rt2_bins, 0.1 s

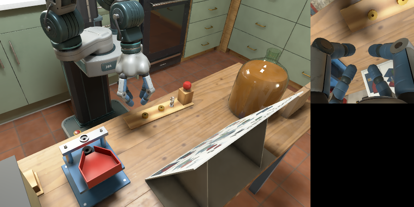R 471 -74 884, 23 -5 -97, 94 26 21, 39, tips 0 -30 156, 28 0 156, 0 28 156, -28 0 156. Base. Camera 930 -387 1354, -57 49 -66, 62 78 5

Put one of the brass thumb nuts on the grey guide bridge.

0 125 139 115 129 139 150 183 128 129 128 128 128 129 128 128 129 128 128 129 128 128 128
